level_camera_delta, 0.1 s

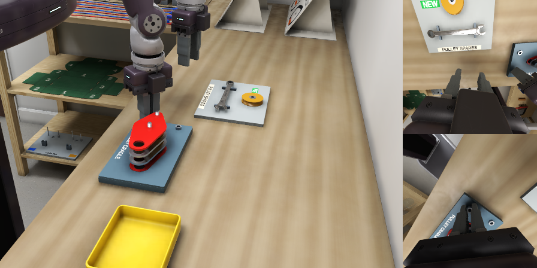R -100 478 858, -1 100 -1, 81 1 59, 12. L -16 392 1012, -1 100 0, -45 0 -89, 40. Base. Camera 517, 2 52 86, 100 -4 0

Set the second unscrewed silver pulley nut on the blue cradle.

R500503499500519500488 L500500500 B500500500
